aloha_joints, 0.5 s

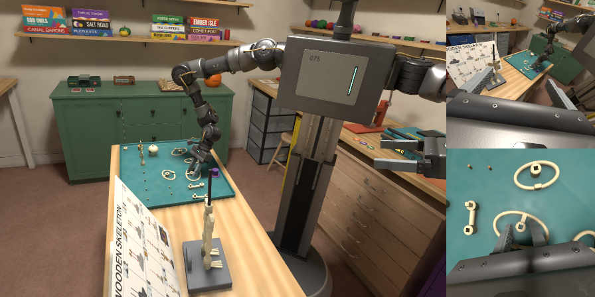R joints 30 74 -123 114 39 -49 -83, 226 -499 23, 43 -21 -88, -44 -90 0, 35. L joints 84 56 -84 97 -32 52 -117, 526 183 467, -13 -95 -28, -99 13 0, 110. Torso joints 875. Base. Camera 1179 77 726, -81 -36 -45, -44 89 8
[1.474, 0.972, -1.471, 1.690, -0.564, 0.905, -2.035, 1.00, 0.521, 1.283, -2.147, 1.987, 0.687, -0.847, -1.444, 0.31, 0.875, 0.000, 0.000, 0.000]

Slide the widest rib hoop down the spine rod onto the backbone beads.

[1.474, 0.972, -1.471, 1.690, -0.564, 0.905, -2.035, 1.00, 0.521, 1.283, -2.147, 1.986, 0.687, -0.846, -1.443, 0.09, 0.875, 0.000, 0.000, 0.000]
